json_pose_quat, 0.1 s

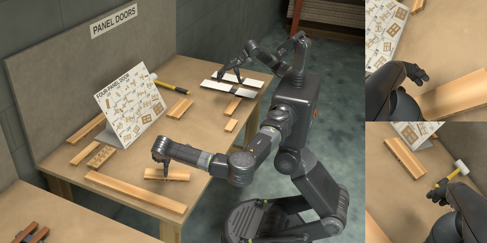R 399 -253 152, 0 0 -100, 94 34 0, 96, tips 15 -12 123, 21 106 124, 4 106 125, -13 107 122, -28 104 102. L 427 463 68, 1 0 -100, -53 85 -1, 76, tips 15 -1 125, 24 -92 125, 7 -92 125, -10 -41 66, -21 -39 60. Base. Camera -135 1474 1100, 35 -74 -57, -90 -44 1
{"right": {"position": [0.399, -0.253, 0.152], "rotation": [0.000, -0.574, -0.819, -0.001], "gripper": 0.096, "thumb": [0.015, -0.012, 0.123], "index": [0.021, 0.106, 0.124], "middle": [0.004, 0.106, 0.125], "ring": [-0.013, 0.107, 0.122], "little": [-0.028, 0.104, 0.102]}, "left": {"position": [0.427, 0.463, 0.068], "rotation": [0.003, -0.275, 0.961, -0.002], "gripper": 0.076, "thumb": [0.015, -0.001, 0.125], "index": [0.024, -0.092, 0.125], "middle": [0.007, -0.092, 0.125], "ring": [-0.010, -0.041, 0.066], "little": [-0.021, -0.039, 0.060]}, "base": [0.000, 0.000, 0.000]}

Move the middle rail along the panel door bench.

{"left": {"position": [0.424, 0.456, 0.065], "rotation": [0.002, -0.209, 0.978, -0.001], "index": [0.024, -0.093, 0.125]}}
